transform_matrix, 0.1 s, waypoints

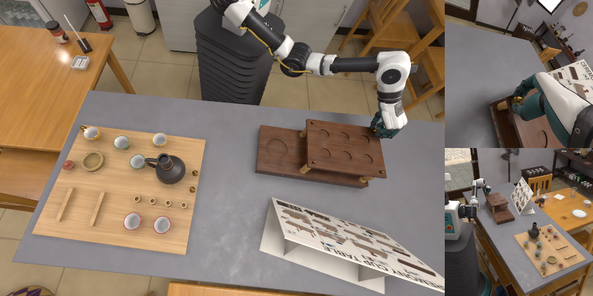R 686 -174 161, 0 0 -100, 94 -34 0, 13, tips 15 32 124, 23 59 125, 6 61 125, -10 43 56, -22 42 51. Base. Camera 437 -800 791, -22 34 -91, 81 59 3
matrix: 0.340 0.941 0.001 0.686 0.941 -0.340 -0.001 -0.174 0.000 0.001 -1.000 0.161; gripper: 0.013; thumb: 0.015 0.032 0.124; index: 0.023 0.059 0.125; middle: 0.006 0.061 0.125; ring: -0.010 0.043 0.056; little: -0.022 0.042 0.051
base: 0.000 0.000 0.000

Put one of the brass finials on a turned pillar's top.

matrix: 0.340 0.941 0.000 0.686 0.941 -0.340 -0.001 -0.174 -0.001 0.001 -1.000 0.161; gripper: 0.001; thumb: 0.015 0.034 0.123; index: 0.023 0.058 0.125; middle: 0.006 0.060 0.124; ring: -0.010 0.042 0.056; little: -0.021 0.041 0.051
base: 0.000 0.000 0.001
